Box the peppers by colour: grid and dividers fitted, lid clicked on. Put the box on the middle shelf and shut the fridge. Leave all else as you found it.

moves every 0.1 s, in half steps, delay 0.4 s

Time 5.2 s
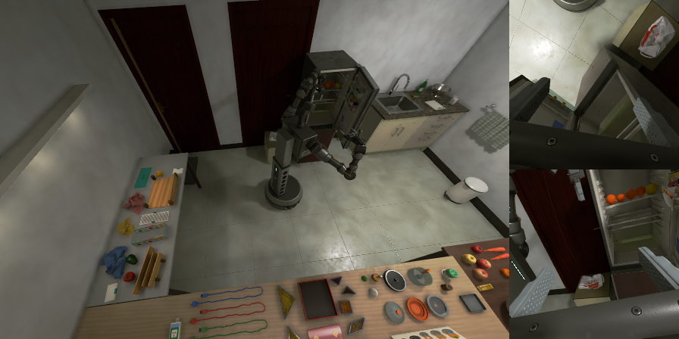C553 R712793589473507596596504527110e709840491 L665780713500600500456500590110e616725673

hold
B495500505
B484500519
L494498501 B468499537
R486494500 B455498552
R480492501 L478494499 B447497561
B445497563
B448497559
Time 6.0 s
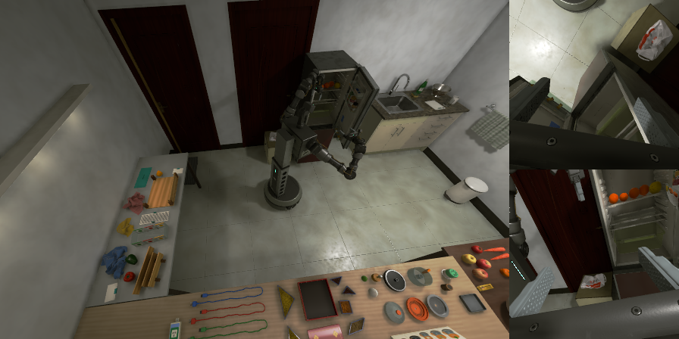C553 R710794591469507595595505531110e708840492 L659781713499600500452500588110e612725672

B457498548
B471499533
L512504502 B486499515
R510504503 L511504505 B497500505
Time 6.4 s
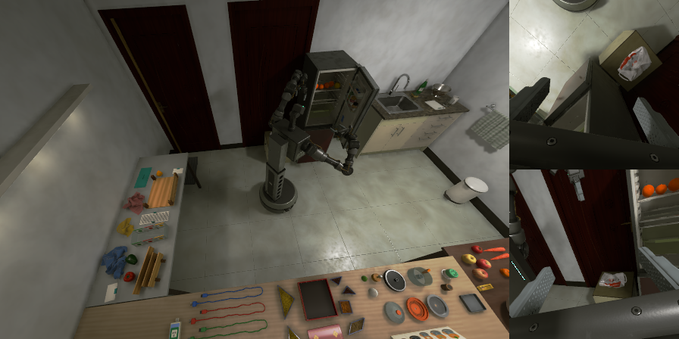C553 R689792600454507589589504545110e706840503 L619780713500600500439500579110e580725663

B501500504
L506502503 B501500509
B500500514
B500500519
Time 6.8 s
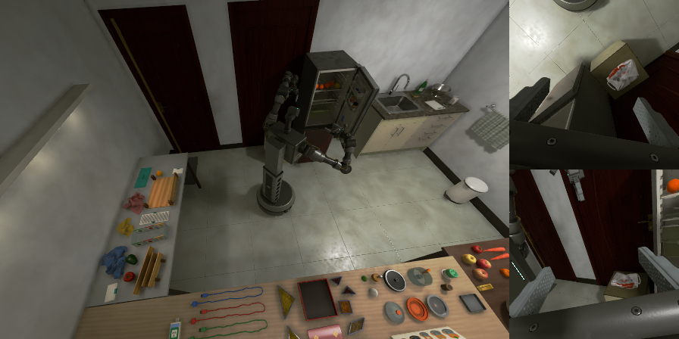C553 R676792603445507583584503555110e704840509 L595780707501600500431500572110e561725654

B500500523
R499500504 B500500527
L503502504 B500500531
B500500535
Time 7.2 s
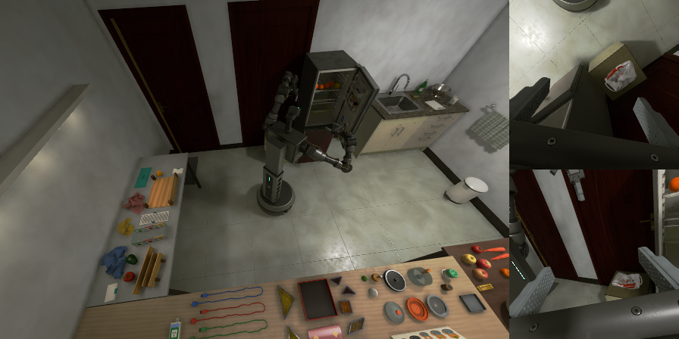C553 R677793607443507582582504557110e705840512 L593780709500600500429500570110e559725655

B500500539
B500500543
B500500547
L498500500 B500500551
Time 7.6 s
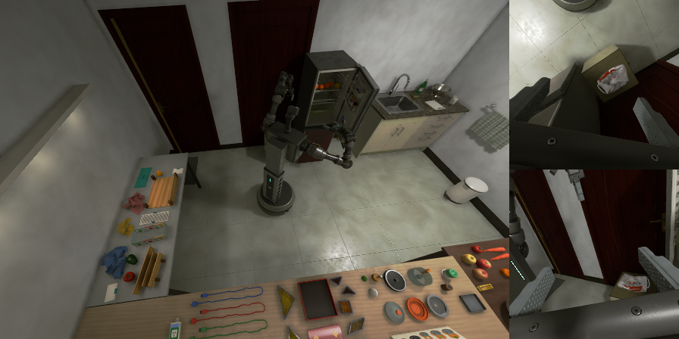C553 R674793617436507576577504564110e710840524 L581780711500600500423500564110e553725654

R500500502 B500500554
B500500557
B500500559
B500500563
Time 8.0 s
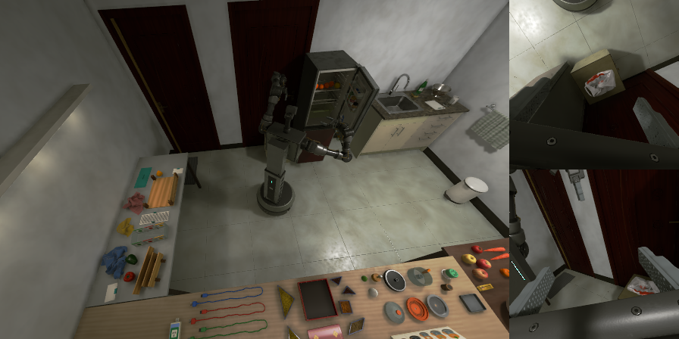C553 R667793632426507567567504574110e715840544 L562780712500600500415500553110e543725653

L498500500 B500500566
R498500500 B500500569
B500500572
B500500573
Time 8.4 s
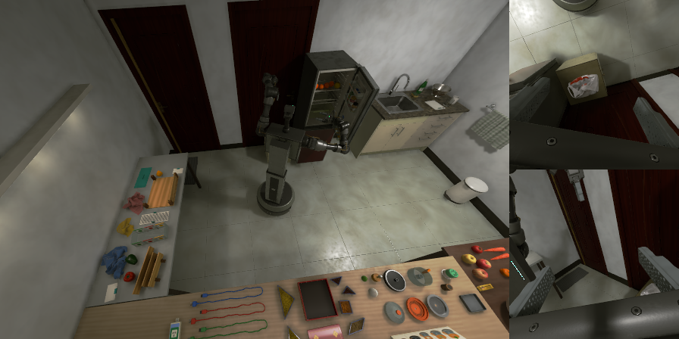C553 R655793650416507553553504584110e718840571 L537780710500600500407500537110e530725648

B500500576
B500500578
B500500581
L498500498 B500500582
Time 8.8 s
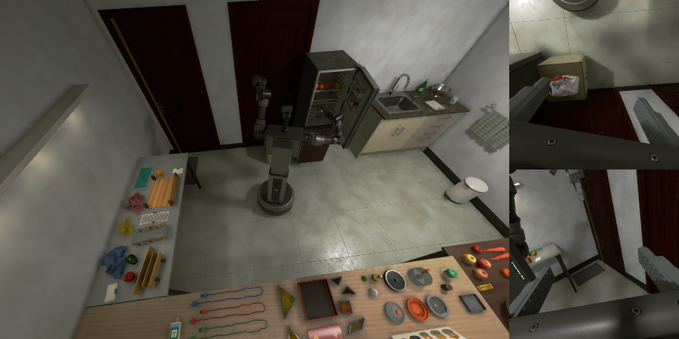C553 R637793668406507534534504594110e715840603 L509780703500600500401500517110e515725640

B500500583
B500500584
B500500586
B500500586
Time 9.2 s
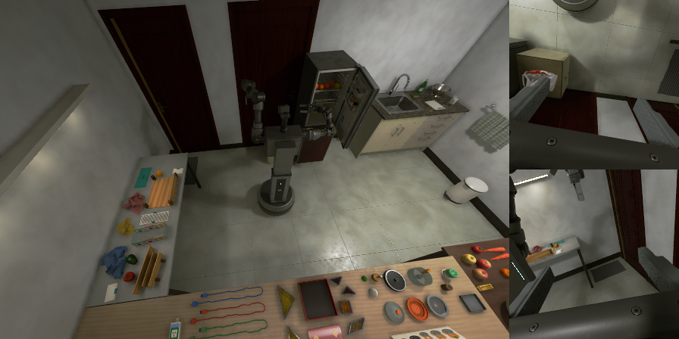C553 R616793682401507514514504599110e704840639 L484780689500600500400500496110e501725628

B500500586
B500500588
B500500588
B500500588
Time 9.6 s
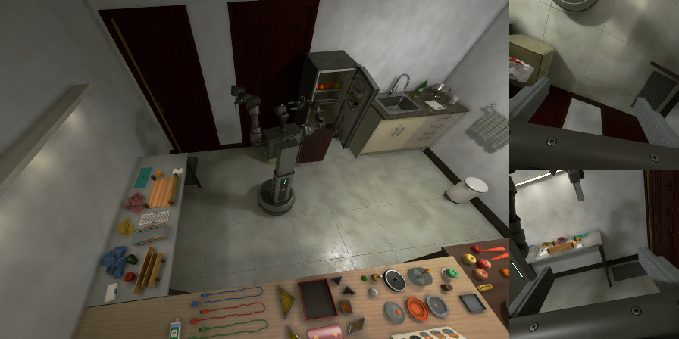C553 R583793693401507485485504599110e683840673 L454780662500600500405500467110e489725611

B500500588
B500500588
B500500586
B500500585
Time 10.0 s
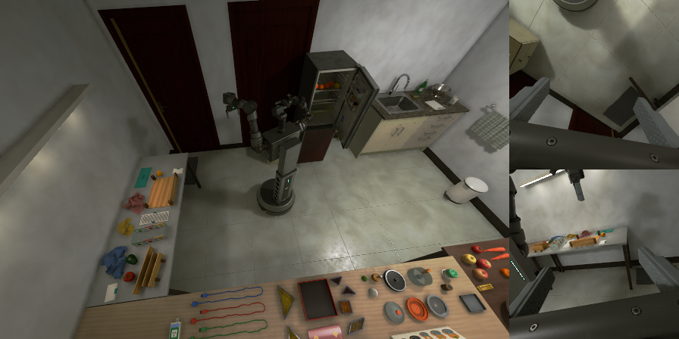C553 R551793695409507460460504592110e653840702 L435780631500600500417500444110e482725591

B500500585
B500500582
B500500581
B500500579
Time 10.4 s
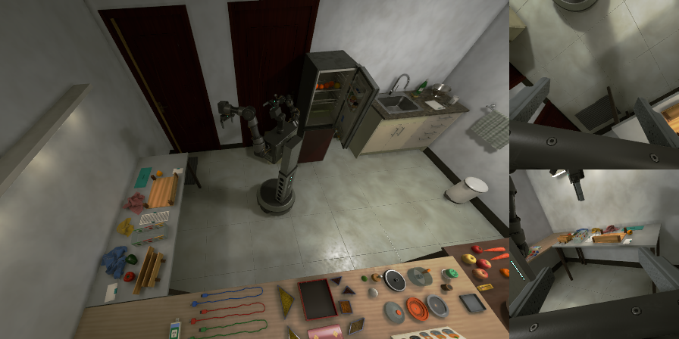C553 R520793688422507437437504578110e617840721 L424780596500600500435500424110e481725570

B500500577
B500500576
B500500573
B500500570
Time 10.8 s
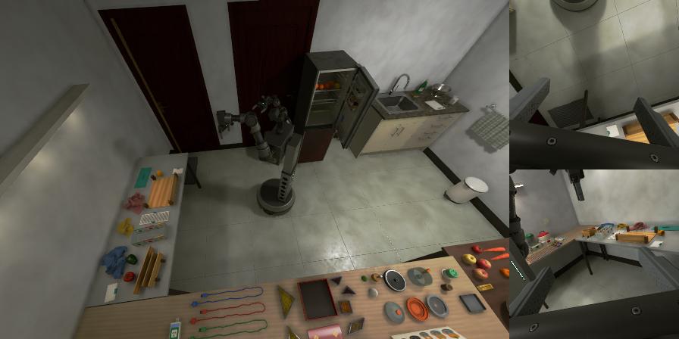C553 R493793674440507420420504560110e578840731 L423780562500600500456500410110e485725550

B500500567
B500500565
B500500562
B500500559
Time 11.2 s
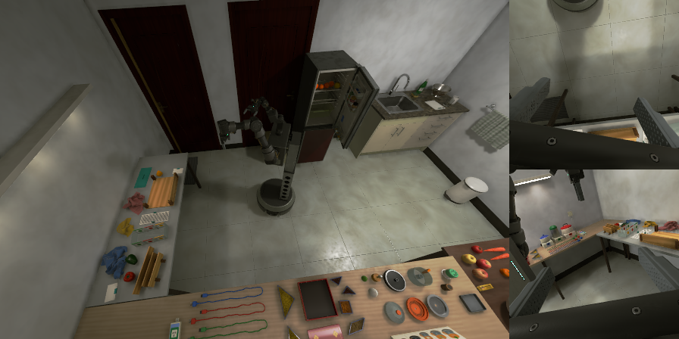C553 R473793657460507409409504540110e542840730 L430780531500600500477500403110e492725533

L500498500 B500500555
B500500551
L500500502 B500500548
B500500545
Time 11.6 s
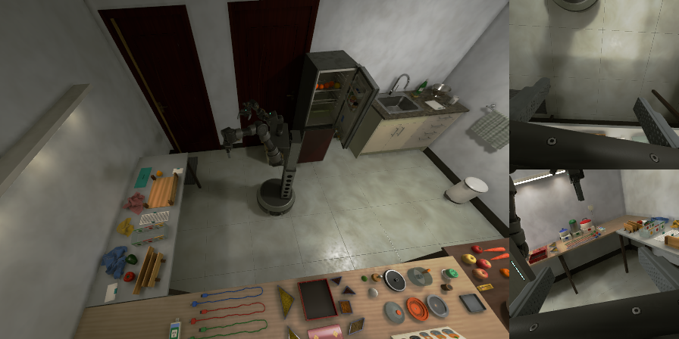C553 R458793638478507403403504522110e511840724 L441780506500600500496500400110e502725520

B500500540
R500500502 B500500537
B500500533
B500500529
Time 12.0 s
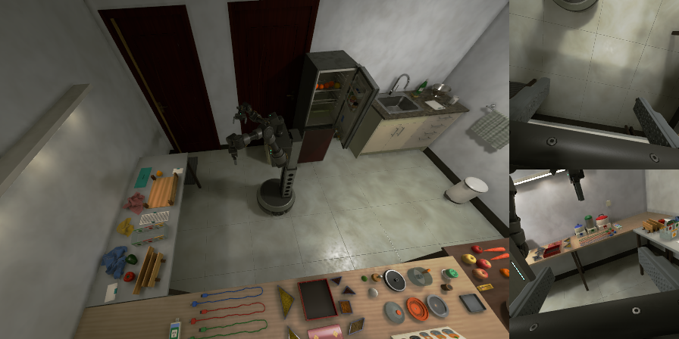C553 R450793621494507400400504507110e488840714 L452780489500600500512500401110e511725511

B500500524
B500500520
B500500516
R502500502 L498498502 B500500512
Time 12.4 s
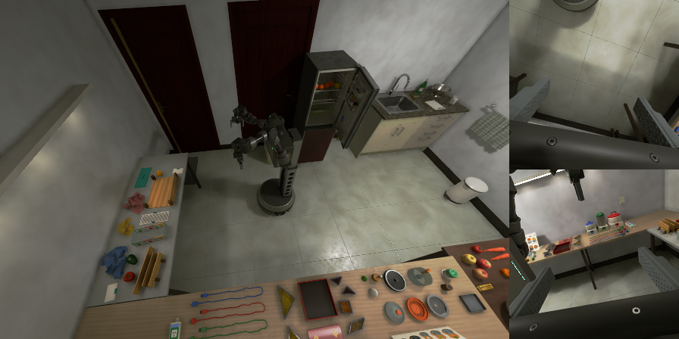C553 R445793609504507400400504496110e473840705 L462780478500600500522500403110e519725506

B500500508
L500500500
hold
hold
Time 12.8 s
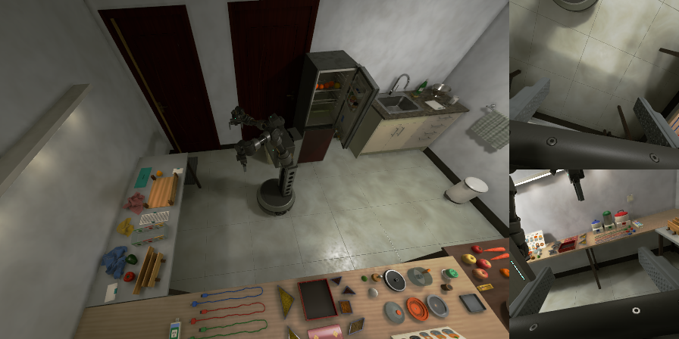C553 R444793603510507401401504491110e465840699 L467780473500600500527500404110e523725504

hold
hold
hold
R498498498500502500500 L505502477498490500500
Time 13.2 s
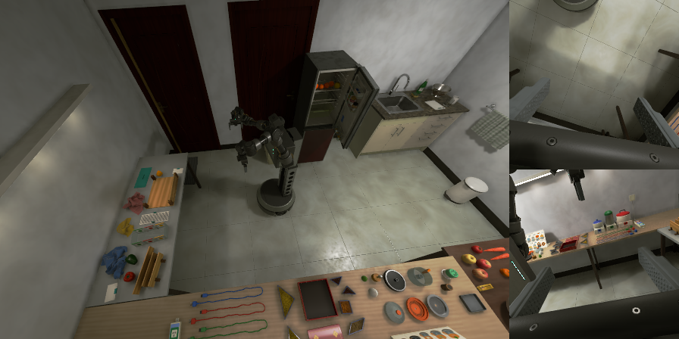C553 R444793602511507401401504489110e463840697 L469780471500600500529500404110e524725503

R496498497 L510504452496480499500e504498485
R494498497498504500500 L515508429496470497500e501502474
R491498495498504502500 L517508417496464497500
R489498493498506502500 L517508413494462499500
R485496494498506502500 L517508413494462497500
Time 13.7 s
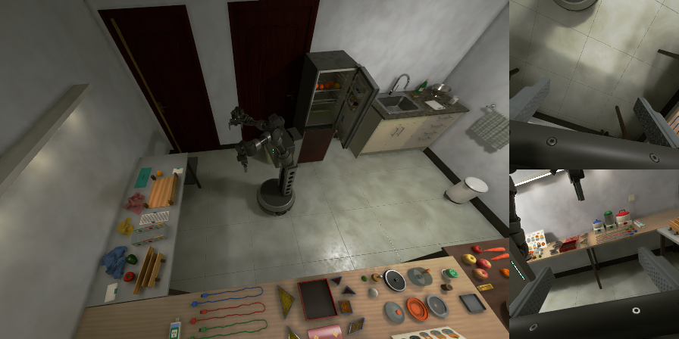C553 R443793602510507401401504490110e463840698 L469780470500600499531499405110e524725503

R485496496498506500500 L517508415494462497500
R483496494498508500500 L519508417492462497500
R483496492498508502500 L523510414489462495500
R483496492498508502500 L527508416489464495500
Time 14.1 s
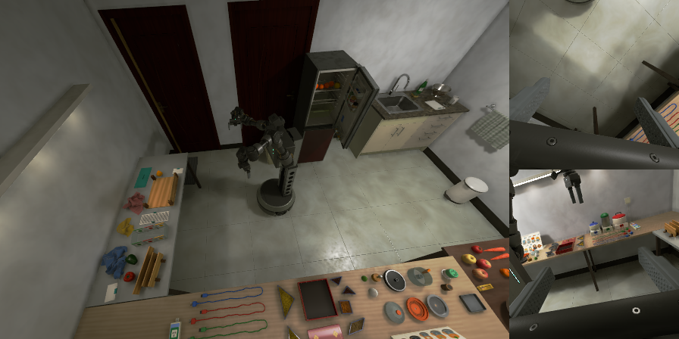C553 R442792601508506401400503492110e463840697 L472782456502600497551496414110e523726496

R483496494498508502500 L533508413487466494500
R483494494498510502500 L541508414483466492500
R481494494498510502500 L550510417481468490500
R481496494498508502500 L554508420478470489500
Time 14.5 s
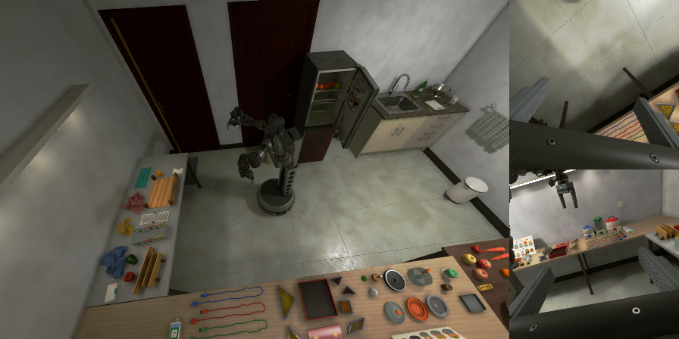C553 R438792600502505400400502498110e462840696 L477784436507599492575490435110e521729487

R481498494498508502500 L561508424476474485500
R481498494498510500500 L565508427474476483500e440534520
R481498494498510500500 L570506432471480482500
R481498496498508502500 L573504438469482482500
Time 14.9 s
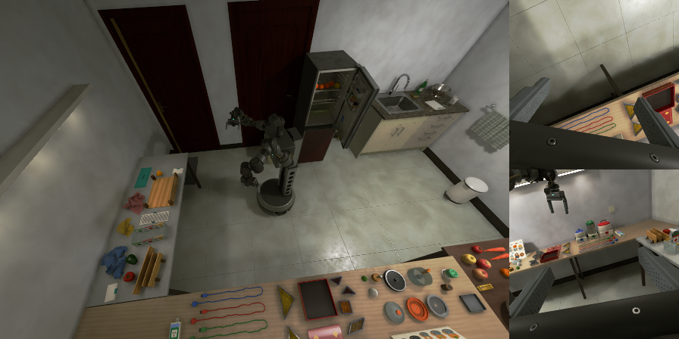C553 R434791598495503400400500505110e461840695 L486786417515598484588479457110e517733481

R483498496498508502500 L573504442469482480500
R483500494498510502500 L573504442471484480500
R481500492498510502500 L571500442471486478500
R483498494498508502500 L570498447471488476500
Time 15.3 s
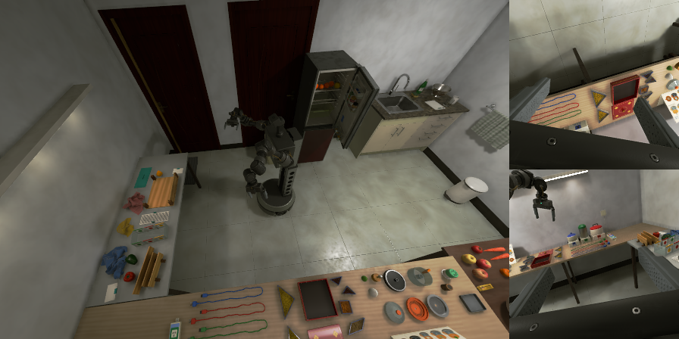C553 R430790597489502401401500511110e460840694 L500788401530591472591463479110e506740483

R483498496498508502500 L564492451469490476500
R481500496500510500500 L557486458468492474500
R481502496500510500500 L548480466470494474500e460574489
R483502496498510502500 L542478468472498471500e465574492
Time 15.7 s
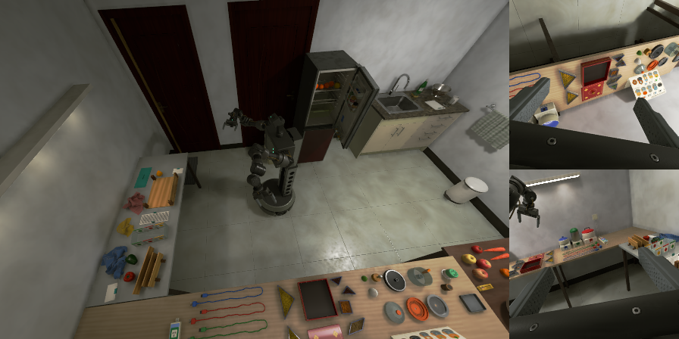C553 R426790596482501402402498518110e459841693 L515788389547578459585448499110e492753483

R485502496498508502500 L537474473472500471500
R485502496500508502500 L529470478474502471500
R483504496500510500500 L524466483474502469500
R484504498498510500500 L519464487476504469500
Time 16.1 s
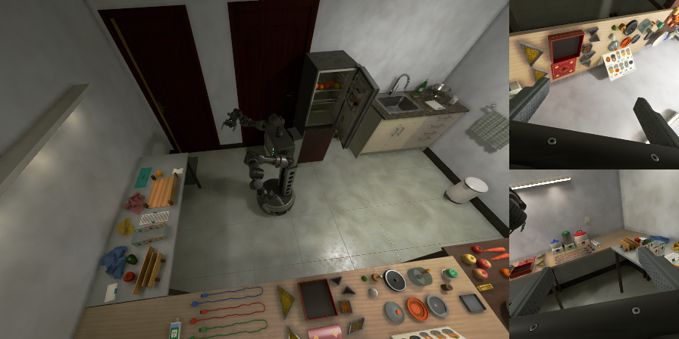C553 R422790595476500403403497524110e458841692 L528786380563557447574435517110e483769480

R484504498498510502500 L515464490476506469500
R484506498500510502500 L511462492476506469500
R484506498500508500500 L507462495478506469500
R485506496500508500500 L503462496478508469500
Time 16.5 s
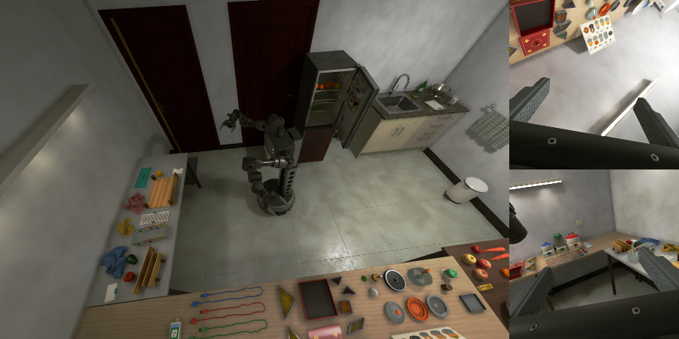C553 R419791594469499405405496531110e458841691 L535779375572532438559425530110e476785478

R483508496500510500500 L496462499477508467500
R486508498500510502500 L492464501480508468500
L492478501487506481500
hold
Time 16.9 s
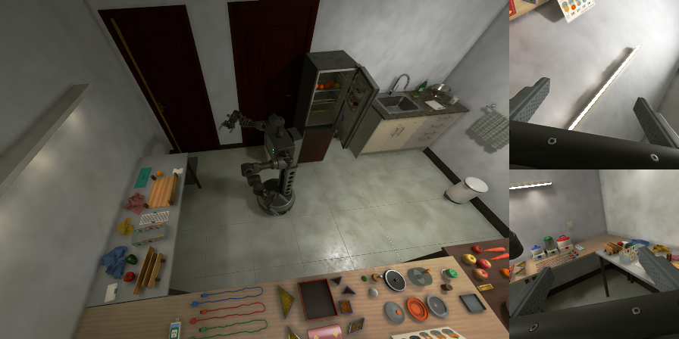C553 R416792593464498407407496536110e457842690 L537772374573507433545420540110e474801476

R500498502 L500498502500500498500
hold
R500500500
hold
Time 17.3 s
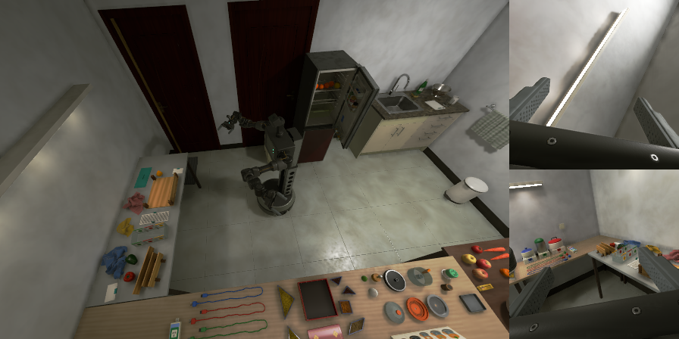C553 R412793593458498409410495542110e457844690 L536765373568481429529418550110e474814474

hold
L504500499e496490503
L504500499e496490503
Le498496500
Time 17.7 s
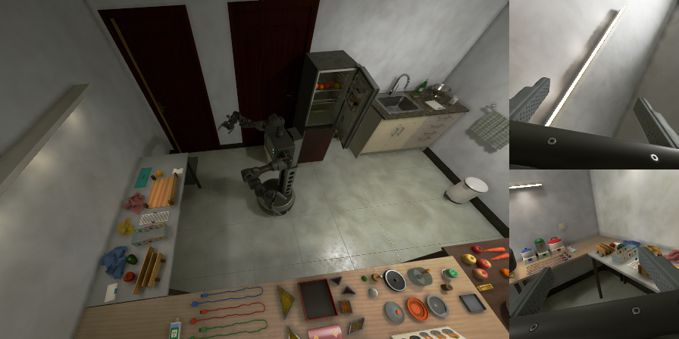C553 R412793593458498409410495542110e457843690 L536764374567480429528418550110e474814474

hold
hold
hold
R494504499500504500500 L490484503492504487500
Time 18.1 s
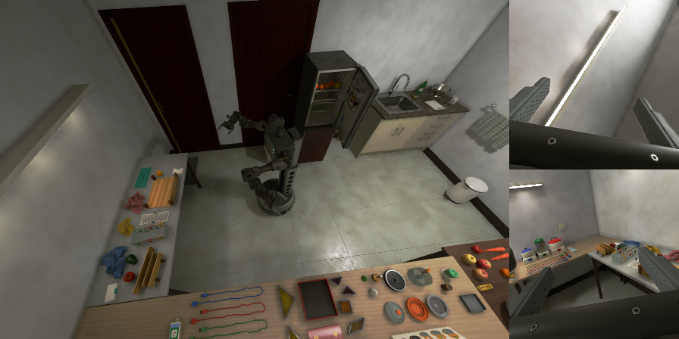C553 R412793593458498409410495542110e457844690 L536764373568480429528418550110e473813474

R488508500500508500500 L477470507484508474500
R486512498500510500500 L465466511484512468500
R486512498500510500500 L455466514483512466500
R488514500500508500500 L450468519485512466500
R488514500502508500500 L445468523487514465500
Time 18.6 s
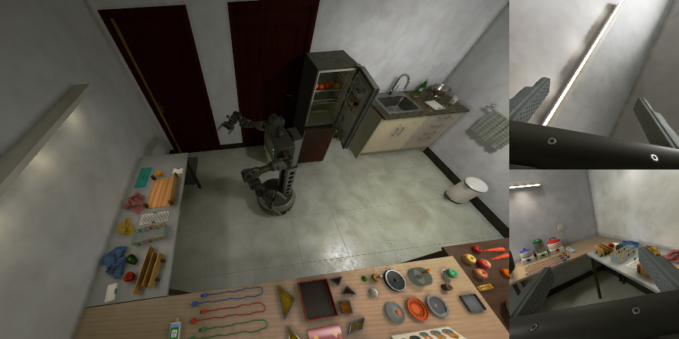C553 R411794593456498410410495544110e457844689 L535762374565473429524418552110e474815474

R488516502502510500500 L439470526487514465500
R488516502500510500500 L431472527487514465500
R488516500500510498500 L429474525489514465500
R488516500502508498500 L429476527489514465500e510536503
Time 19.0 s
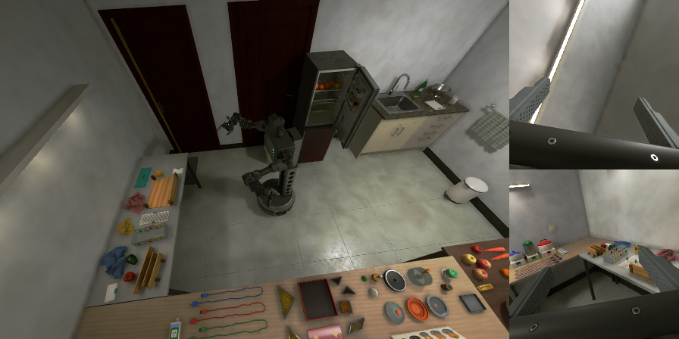C553 R408797592450498413413495550110e457846689 L525755377549451427509420559110e475829473

R488518502502508500500 L429480531489514465500e511534505
R488520504500510500500 L428486534491514465500
R490520503500510498500 L426492538491516465500
R492520503502508498500 L426500538491516465500
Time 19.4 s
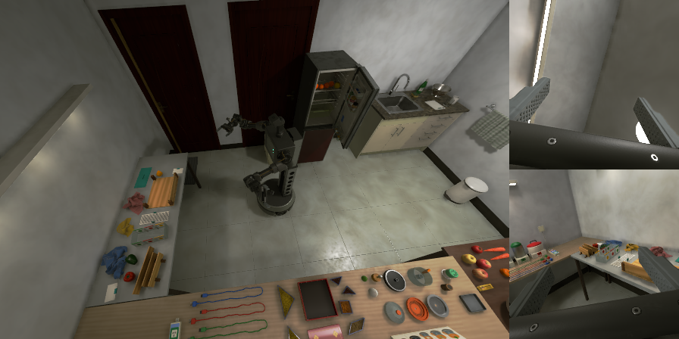C553 R406800593444499417417495556110e458847688 L510749383526436428495425566110e478839474

R492520503502508498500e501514494 L425506540491514465500
R493522505502510498500 L425514544491514465500
R493522505502510498500 L426522548493514465500
R493522505502508498500 L426526550493514465500e517536510
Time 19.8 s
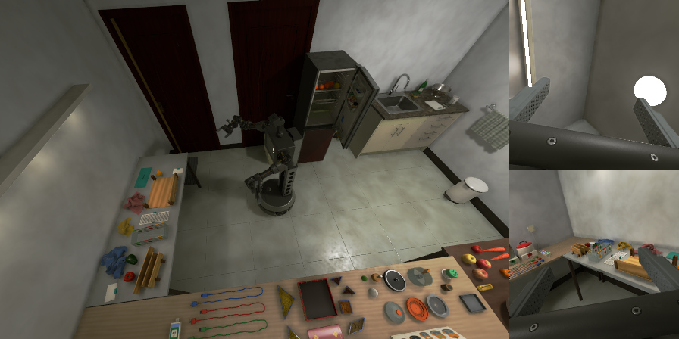C553 R403804593439500421421496561110e459850687 L494747390501428431484432571110e480846475

R493522505502508498500 L426536552495514462500e518536512
R493522507502508498500 L427542556495514462500e520540514
R495524507501510496500 L427548556495514464500e520540514
R495524507499510496500 L425554558495514464500e520538516
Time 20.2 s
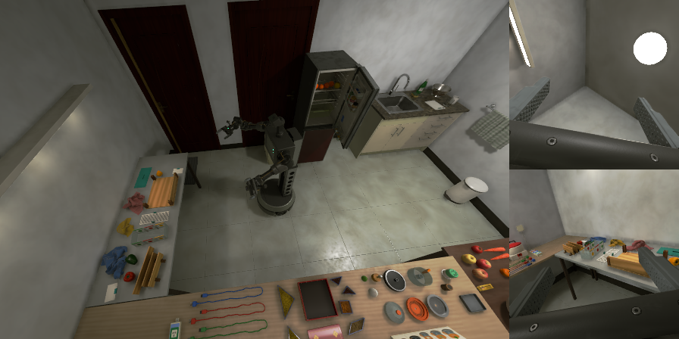C553 R402809594434502425425496566110e459853686 L478751399475428436475441576110e484855476

R495524507502508498500 L429558560495514464500e520536514
R497524506502508498500 L431560561495514464500
R497524508501508496500 L438562565495514464500
R497524508501508496500 L444568566495512462500
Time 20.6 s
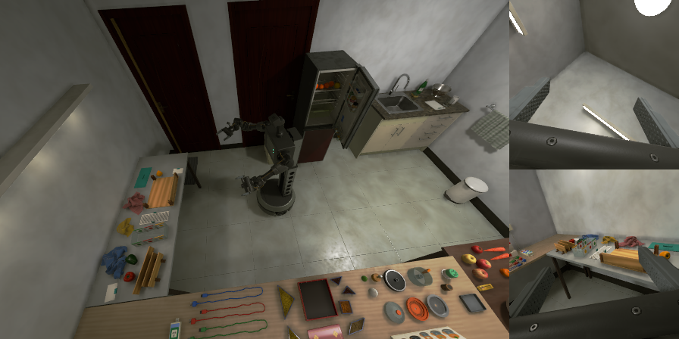C553 R400814595429505430430497571110e461855686 L462760411450436442468451581110e488863479

R497524508501508496500 L452574567495512462500
R499524508501508496500 L457580570495512462500e530534510
R499524510501508496500 L465584573495512464500e534536510
R499524510501508496500 L474588576495512464500e540538501
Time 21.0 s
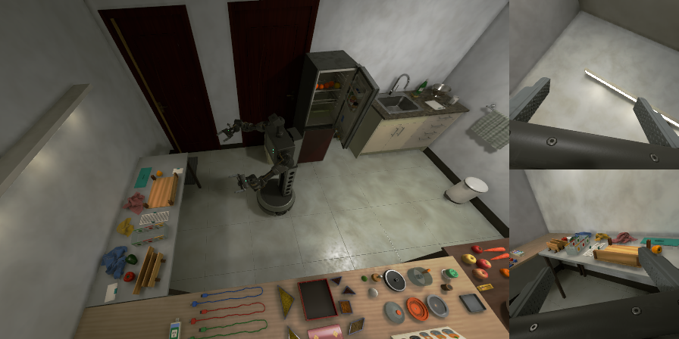C553 R399819597425507434434498575110e463858686 L448774425430450449464463586110e492871483

R499522508501506496500 L482590575495512464500e549538486
R499520506501506496500 L487594574495512464500e554536469
R499516506502506498500 L491594574494512467500
R499516504502506498500 L491592574494512467500e577514393
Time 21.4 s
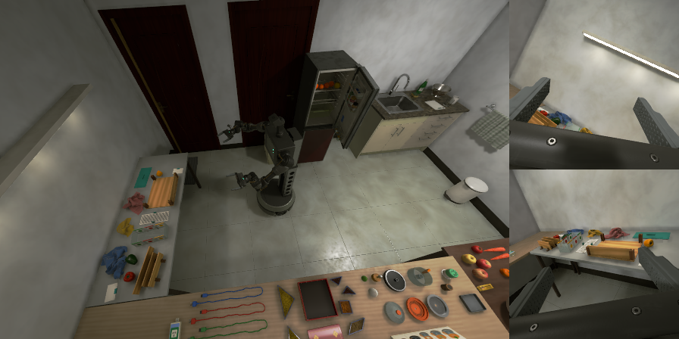C553 R399824599422510438438499578110e465860687 L440789438416468456463474589110e498878486

R501512504 L493584568496510468500e590482337
R500510502500504498500 L494582563496510470500e591454319
R500506502 L495580555497508474500e567450366
R499506504 L496572547497508478500e537468429
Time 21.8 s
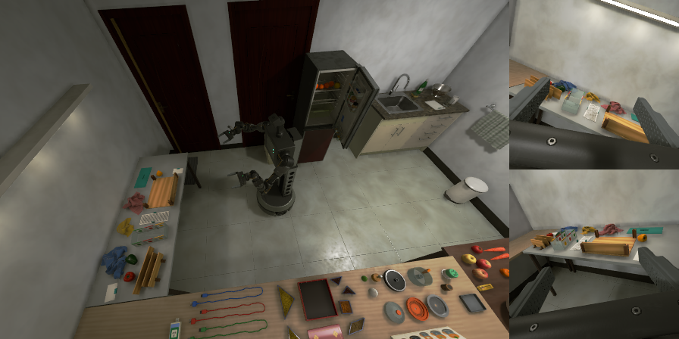C553 R398828600419512442442500581110e466862687 L437808454407489464465487593110e509886482

R499506504500502500500 L494546535498506484500e515486474
R499504504 L494522519e505496491
L499506504
hold
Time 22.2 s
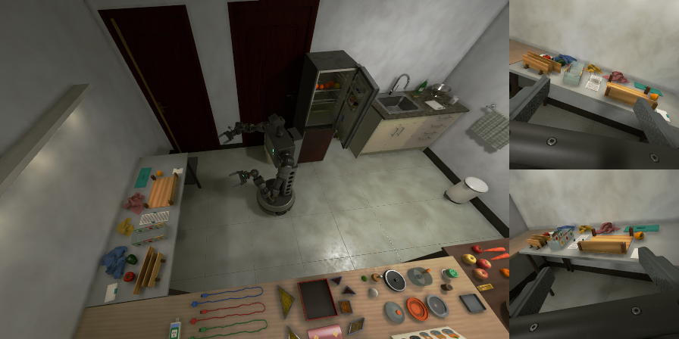C553 R399830601418513444444500583110e467863687 L436827468405509470470498595110e525880453

hold
hold
L498498502
L498498502
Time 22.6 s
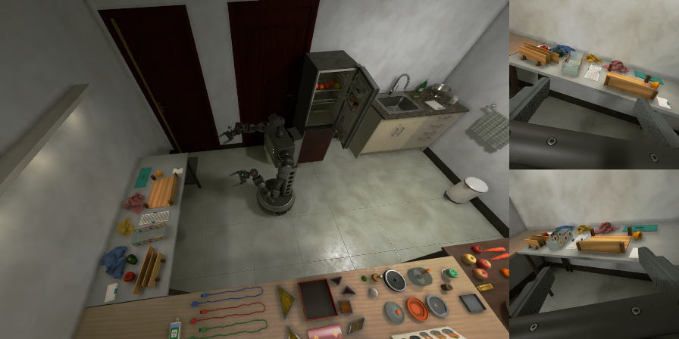C553 R398831602418513445445500583110e468864687 L436831471405514472471500596110e527879449

L498498502
hold
hold
hold
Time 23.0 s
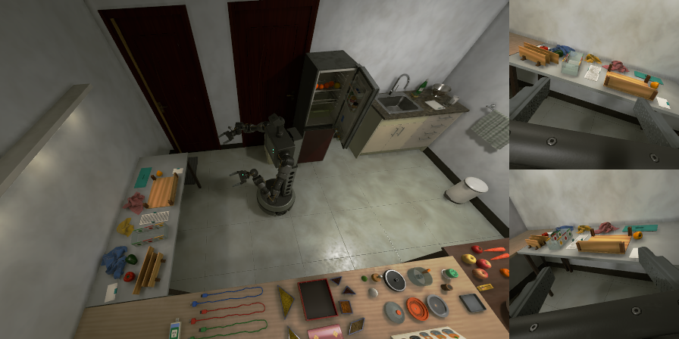C553 R398831602418513445445500583110e468864687 L435831471405514472472500596110e527879449

B502500502
B507500506
B514500512
B523500518
R494502497502500498500 B530501524
